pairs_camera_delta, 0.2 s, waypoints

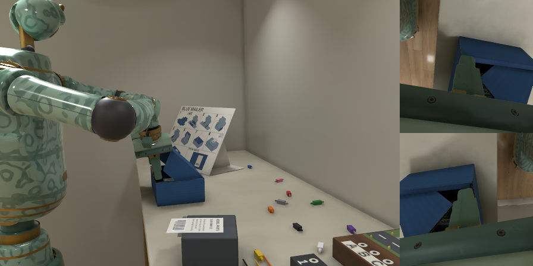R -128 129 1062, 14 95 27, -96 20 -21, 0. L -177 103 1275, 19 98 6, 96 -20 20, 0. Base. Camera 1165, -3 -99 -14

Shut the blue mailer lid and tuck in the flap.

R: position x=+1 y=+6 z=-5 rotation rx=-1.1 ry=+0.3 rz=+1.5 grip=+1 | L: position x=-2 y=+5 z=+6 rotation rx=+0.1 ry=-0.3 rz=+2.1 grip=+1 | base forward=+0 left=+0 turn_left=+0.0
